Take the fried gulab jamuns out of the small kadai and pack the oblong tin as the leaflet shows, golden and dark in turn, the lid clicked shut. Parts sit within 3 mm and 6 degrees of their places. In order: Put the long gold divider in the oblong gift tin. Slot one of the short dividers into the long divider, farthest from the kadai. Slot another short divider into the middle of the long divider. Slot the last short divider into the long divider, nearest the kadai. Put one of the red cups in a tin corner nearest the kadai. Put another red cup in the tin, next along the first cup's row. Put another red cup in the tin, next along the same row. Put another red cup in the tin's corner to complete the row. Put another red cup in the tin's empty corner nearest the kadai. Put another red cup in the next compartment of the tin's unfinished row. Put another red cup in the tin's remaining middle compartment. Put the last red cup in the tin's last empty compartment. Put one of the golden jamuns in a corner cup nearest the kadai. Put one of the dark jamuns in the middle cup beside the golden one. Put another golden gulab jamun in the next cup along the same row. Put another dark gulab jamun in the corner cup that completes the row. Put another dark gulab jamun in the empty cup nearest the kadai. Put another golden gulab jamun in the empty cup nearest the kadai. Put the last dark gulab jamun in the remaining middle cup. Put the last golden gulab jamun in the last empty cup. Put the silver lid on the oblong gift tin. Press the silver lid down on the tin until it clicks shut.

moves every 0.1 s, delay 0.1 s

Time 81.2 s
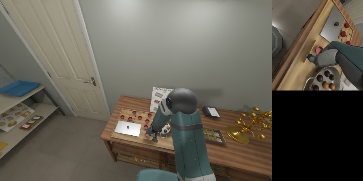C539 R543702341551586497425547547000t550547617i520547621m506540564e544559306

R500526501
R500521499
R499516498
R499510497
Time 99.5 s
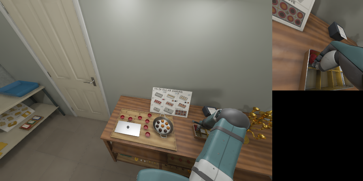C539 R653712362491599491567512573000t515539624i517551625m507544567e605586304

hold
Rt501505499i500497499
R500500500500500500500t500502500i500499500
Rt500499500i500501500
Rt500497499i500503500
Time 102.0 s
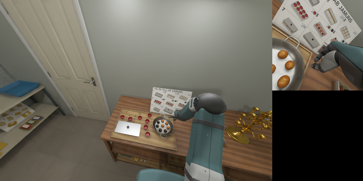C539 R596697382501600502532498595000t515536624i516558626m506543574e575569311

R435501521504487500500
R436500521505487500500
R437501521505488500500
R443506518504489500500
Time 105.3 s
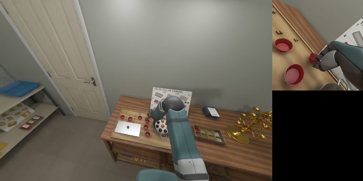C539 R542710400499599514496486599000t515540624i517552626m506544571e549584324

R534462489498507501500
R550474484497511501500m500501498
R560488480496514502500
R564496479496515502500
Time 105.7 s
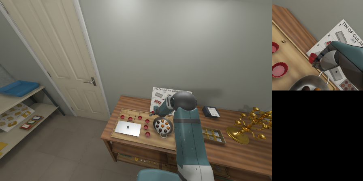C539 R555694396499599512506488599000t515540624i517552626m506544568e556570316

R566500479496515502500
R567500479496515502500
R568500478496516502500
R567500478497516503500
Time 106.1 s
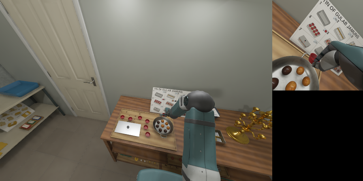C539 R581693387498600507528494596000t515540624i517552626m506545567e568567312

R567500478497516503500
R568500478497516502500
R568501477497515502500
R568501477497515503500
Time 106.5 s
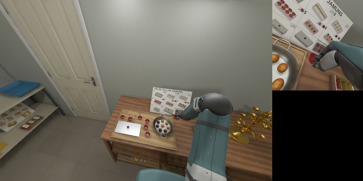C539 R608693378495600503549500587000t515540624i517552626m506545567e581567307

R567500477497515503500
R567500477497515503500
R567500476498515503500
R565502477498514503500
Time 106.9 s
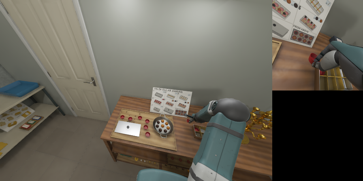C539 R635693369490600500567506574000t515540624i517552626m506545567e593569302

R558507479498512503500
R549513482498510502500
R538516486499507501500
R528514490500505501500
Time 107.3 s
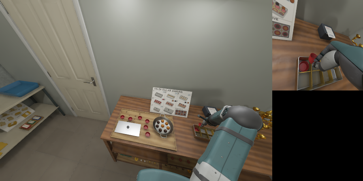C539 R659696361485599500579512560000t515540624i517552626m506545567e604576299

R516508494500503500500
R506503497
hold
hold
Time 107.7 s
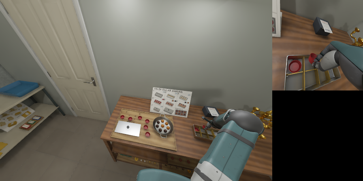C539 R667700359484599500582513556000t515540624i517552626m506545567e608581298

hold
hold
R501509497500501500500
R502519495
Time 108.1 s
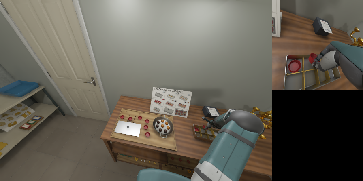C539 R667700359485599500582513556000t515540624i517552626m506545567e609581298

R502524497
R502521501
R501518502
R500514502
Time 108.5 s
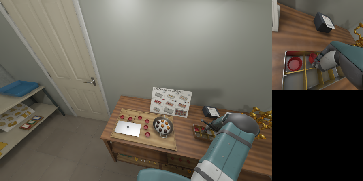C539 R668710358484599500582513555000t515540624i517552626m506545567e611587300

hold
R500502500
hold
hold
Rt501503499i500498499
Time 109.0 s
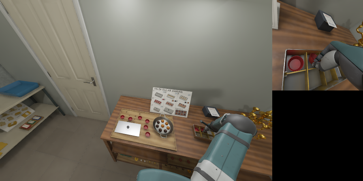C539 R668712358485599500582513556000t515540624i517552626m506545567e612590301

Rt500501500i500499500
Rt500498500i500502500
Rt500496500i500503500
hold
